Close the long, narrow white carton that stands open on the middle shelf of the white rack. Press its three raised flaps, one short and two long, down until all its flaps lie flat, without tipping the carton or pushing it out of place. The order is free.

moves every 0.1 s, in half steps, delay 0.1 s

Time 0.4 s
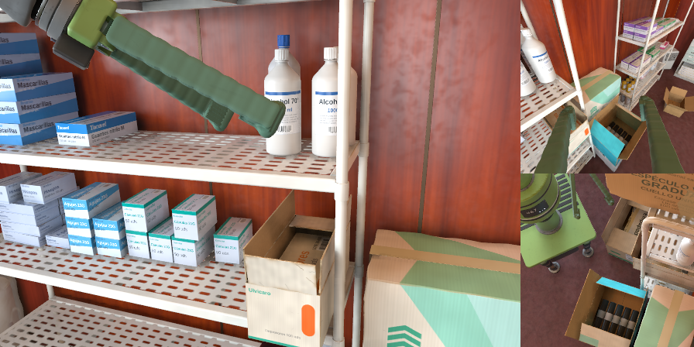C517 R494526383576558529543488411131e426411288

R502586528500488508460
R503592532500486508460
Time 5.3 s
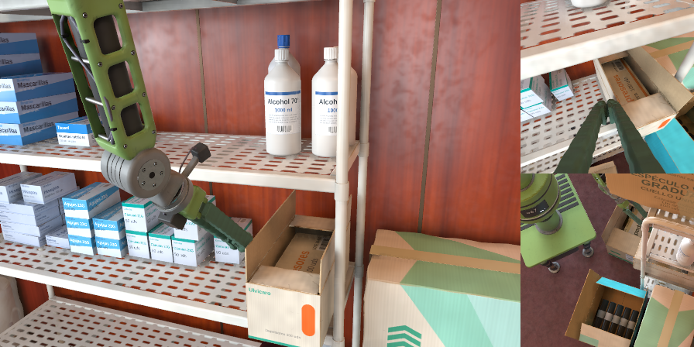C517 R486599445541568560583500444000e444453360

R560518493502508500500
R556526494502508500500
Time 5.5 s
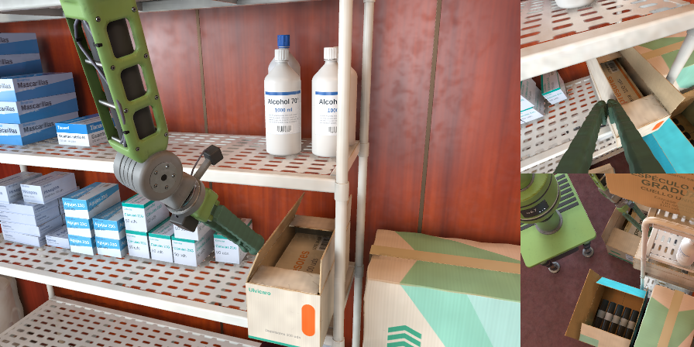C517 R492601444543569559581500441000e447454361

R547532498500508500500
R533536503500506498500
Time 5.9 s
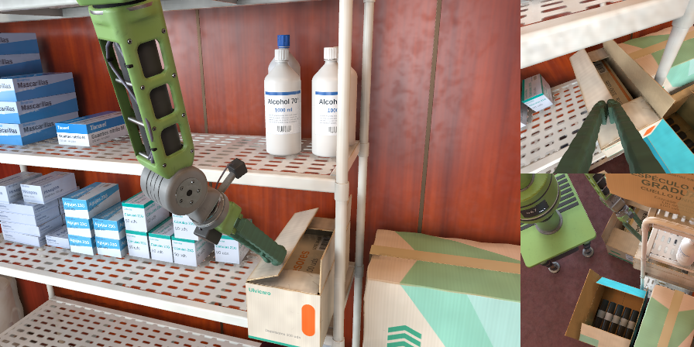C517 R502607443546568557578500437000e453461363

R508492492502502500500
R512464481500504500500
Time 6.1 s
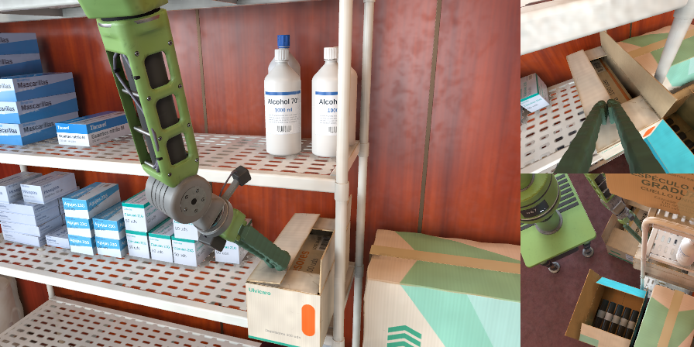C517 R504610443546568557578500437000e455463364

R524446460498506500500
R536440441498510502500
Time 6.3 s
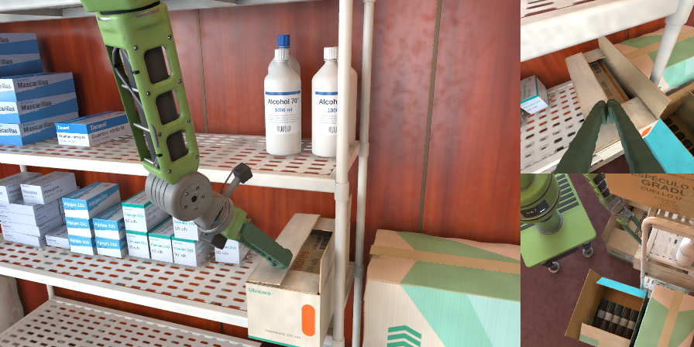C517 R505606441547568556577500436000e455460362

R546442430498512502500
R553452427496514501500
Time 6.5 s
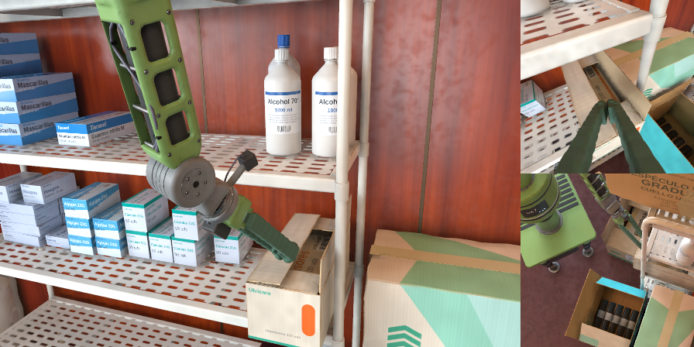C517 R509600435549568555574500433000e456453357

R566468428496516501500
R576486436498518500500
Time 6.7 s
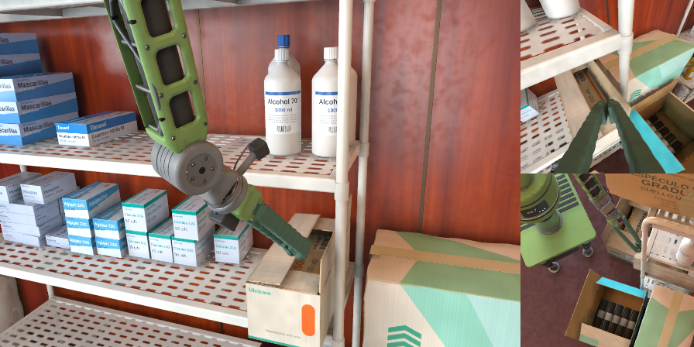C517 R515594427551569552571500430000e458447351

R574506455498516500500
R563522478500512500500
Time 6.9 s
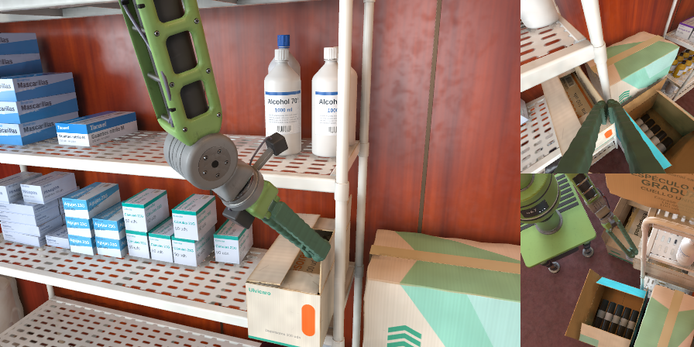C517 R523592419553570548567500425000e462445347

R542536503
R517542521500502498500
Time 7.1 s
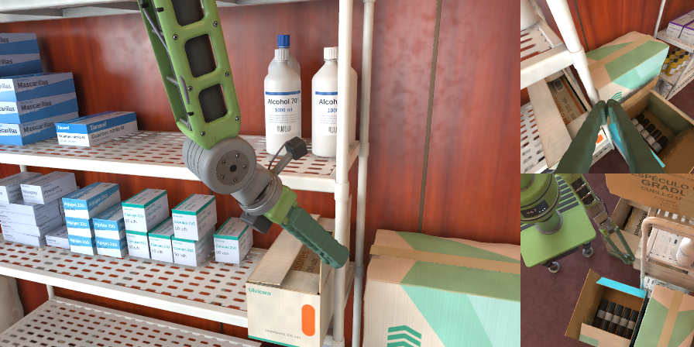C517 R530594417555570546563501423000e466447347

R488528527500498498500
R465512528502494498500
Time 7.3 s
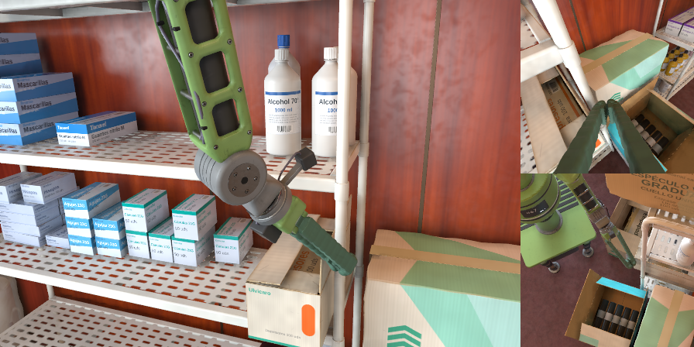C517 R532599419555570545563500422000e468452350

R456506532502490498500
R454508541500490498500
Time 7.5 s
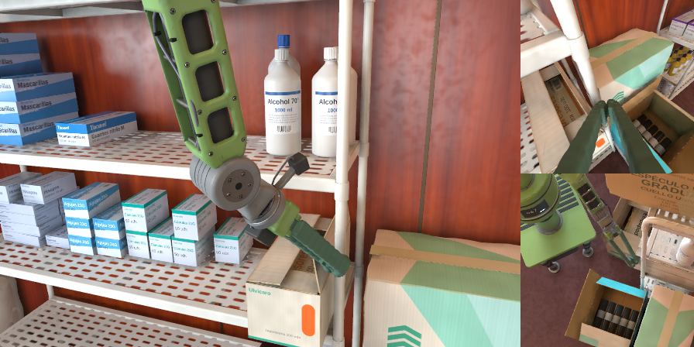C517 R529601422555569547564500423000e466453352

R456512551502490500500
R457518557502488500500
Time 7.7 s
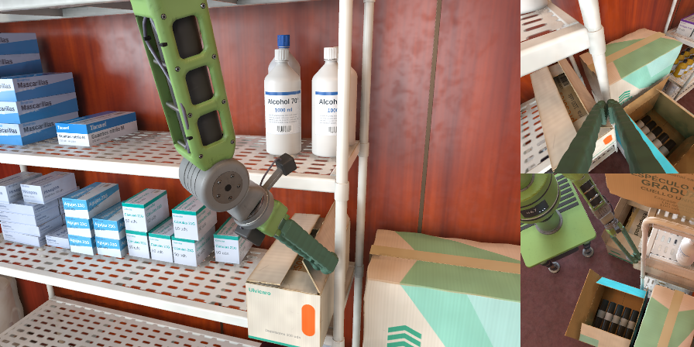C517 R524601426554569548567500426000e463454355

R462522560502488500500
R465526555502490500500
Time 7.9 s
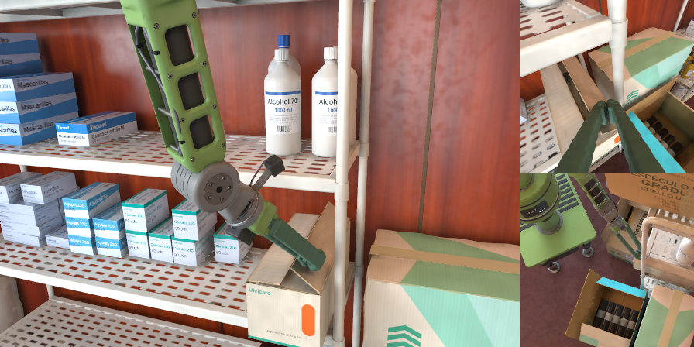C517 R519603432552568551570500429000e461457358

R471526545502492500500
R479524533502494500500
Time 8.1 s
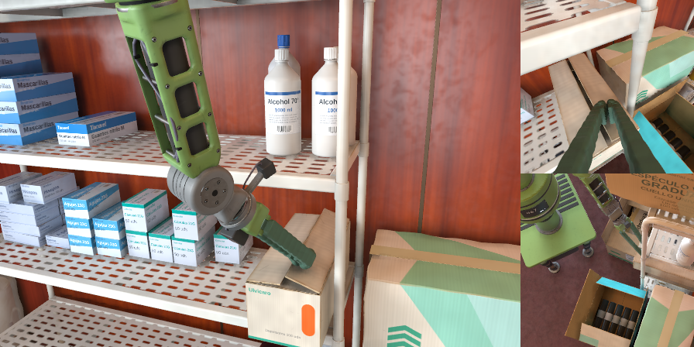C517 R515606439550568553573500431000e459461361

R487524517
R495522503
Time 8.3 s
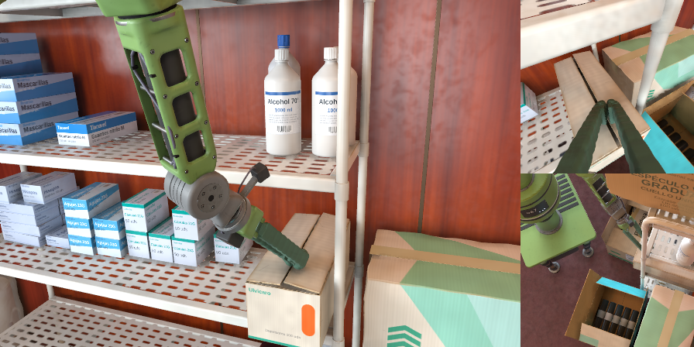C517 R513609443550568554574500433000e458464363

R498512500
hold
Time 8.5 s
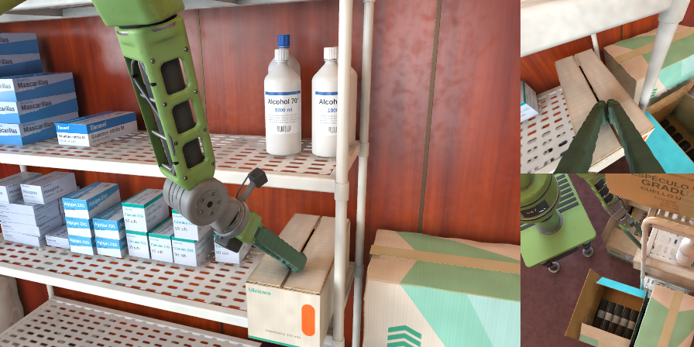C517 R512611443550567555574500433000e458466364

R498510500
hold
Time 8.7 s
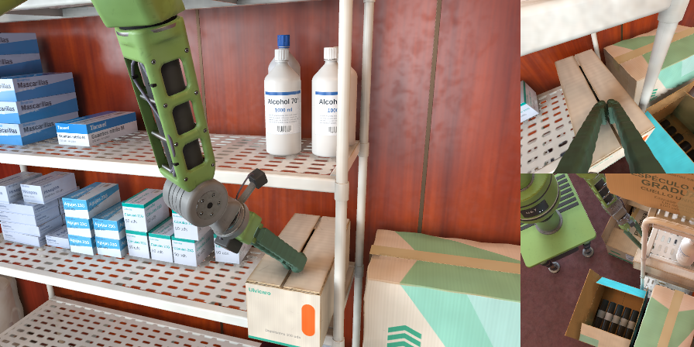C517 R512611443550567555574500433000e458466364

R498506498500498500540
R494492491498500500540
R489472478498500502540
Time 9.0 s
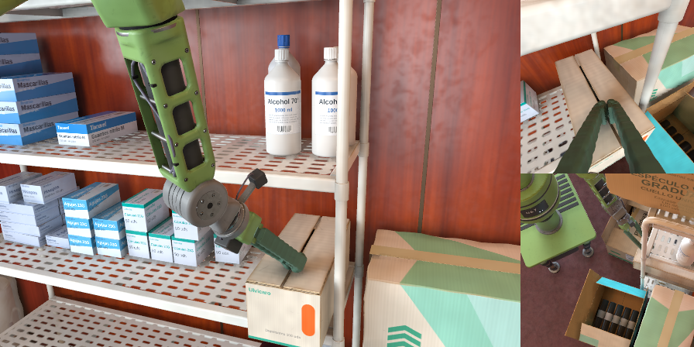C517 R512611443549567556575500434000e459466364

R483446461498500502540
R480432445497502503540
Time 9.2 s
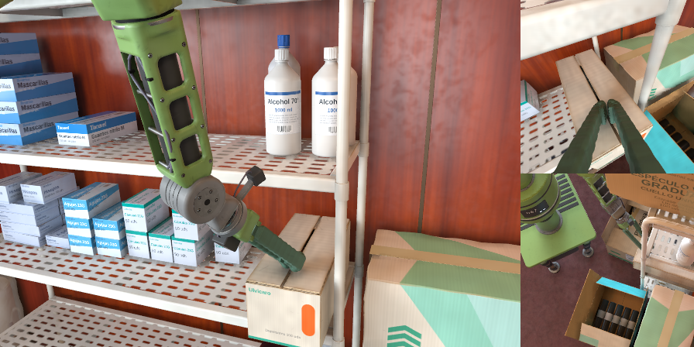C517 R511608441549568555575500433004e458462363

R473430434497502503540
R471432425497502503540
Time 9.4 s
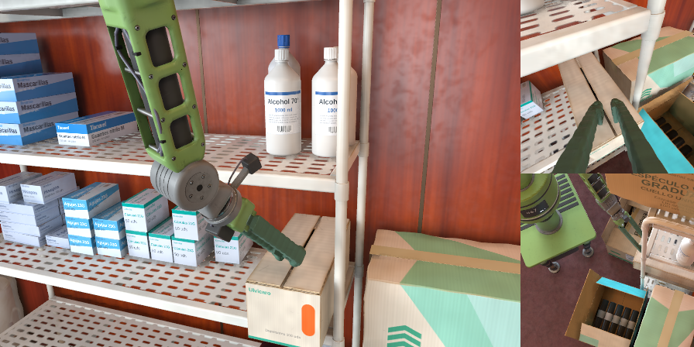C517 R509601435549569554574500433021e456454358

R470436419495504503540
R469440417495504503540
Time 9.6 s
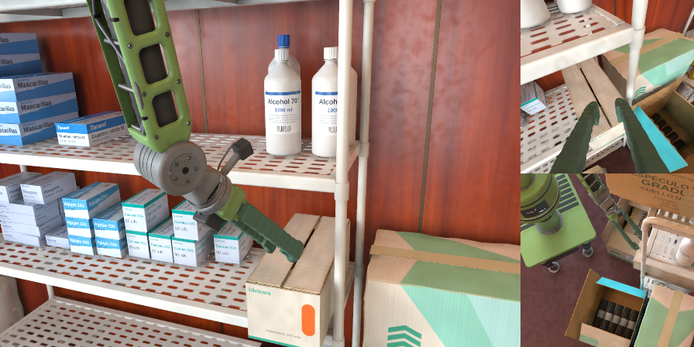C517 R505593427548569554574500433039e453445351

R466444413495502503540
R468450413495502503540
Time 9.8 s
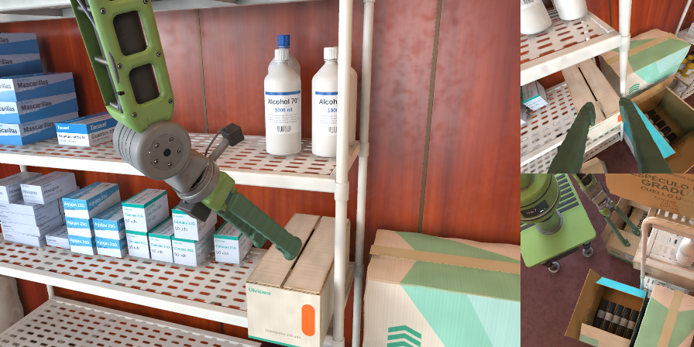C517 R502586418548571552573500432057e450437344

R472458420497504503540
R475468434497504503540
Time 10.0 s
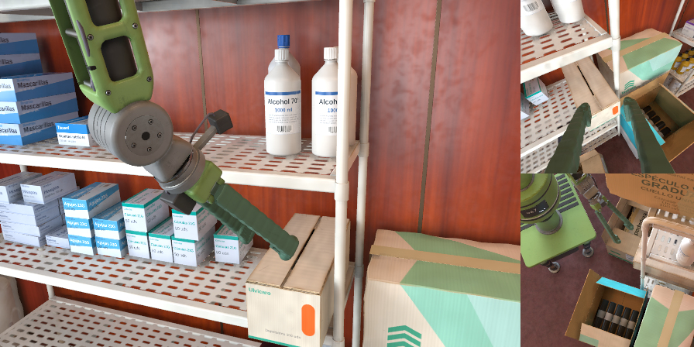C517 R498581408547572551573500432075e447430336

R482476449497502503540
R488484464496500501540
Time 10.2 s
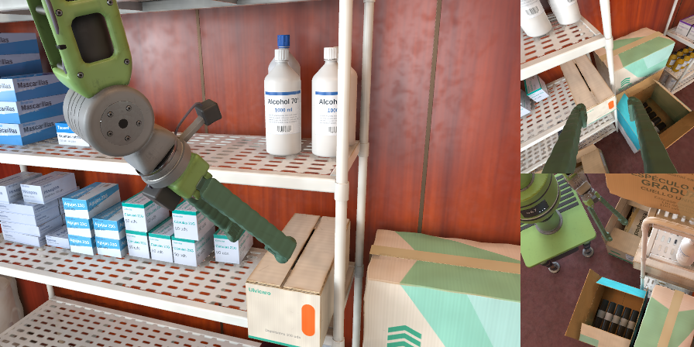C517 R495577401547573550572500431093e445426329

R494492481498500500538
hold
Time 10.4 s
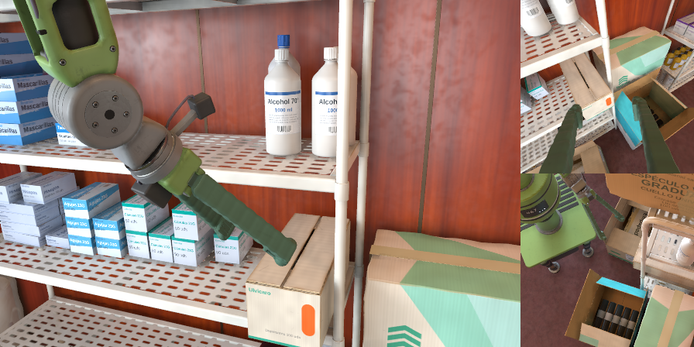C517 R494575396547573549572500431111e443423325

hold
hold
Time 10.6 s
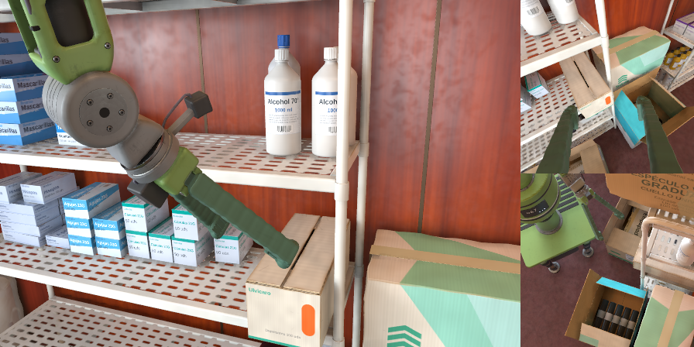C517 R493574396547574549572500431129e443423325

hold
hold
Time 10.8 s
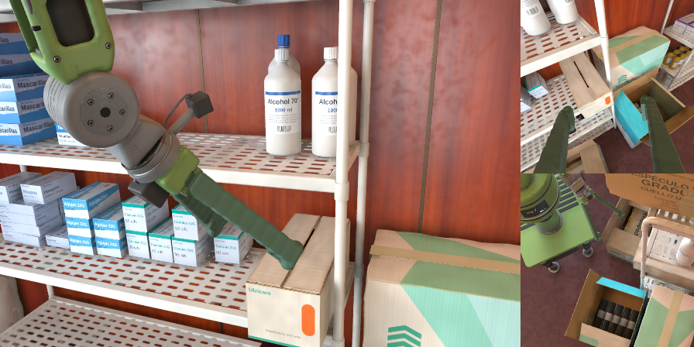C517 R493574396547574549572500431140e443423325

hold
hold
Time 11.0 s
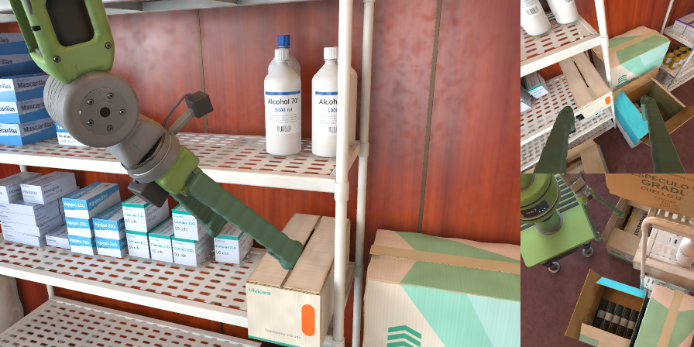C517 R493575396547574549572500431140e443423325

hold
hold
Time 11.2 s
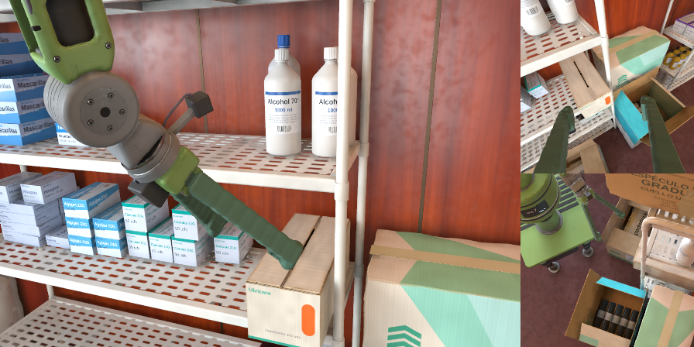C517 R493574396547574549572500431140e443423325

hold
hold
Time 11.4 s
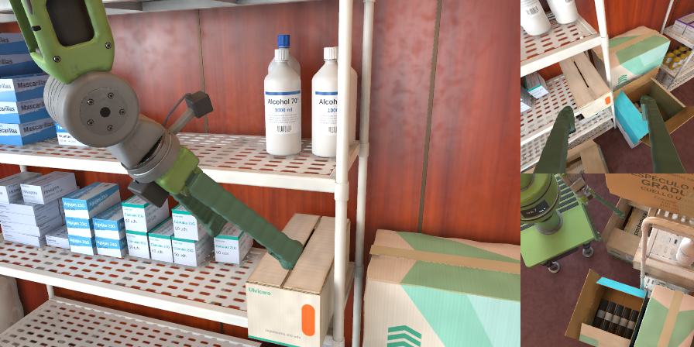C517 R493574396547574549572500431140e443423325

hold
hold
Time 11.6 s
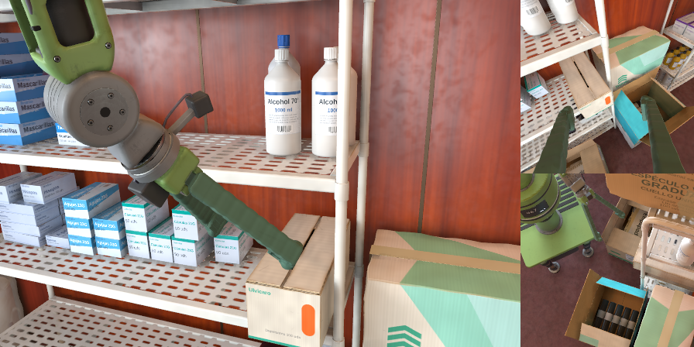C517 R493574396547574549572500431140e443423325

done
